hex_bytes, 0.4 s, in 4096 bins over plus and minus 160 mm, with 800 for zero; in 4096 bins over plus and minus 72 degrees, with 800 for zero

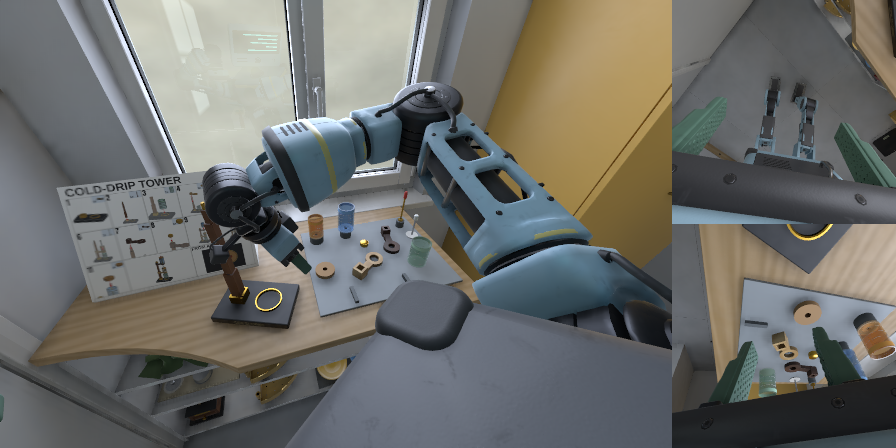R -85 343 343, 30 91 30, -68 -1 73, 57. L -252 165 -3, 0 100 0, 67 0 74, 110. Base. Head -48 36. Camera 516, 0 59 81, 100 0 0

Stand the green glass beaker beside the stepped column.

3E35FBA9A8DA968ABF601800800800800800800000800800800800800
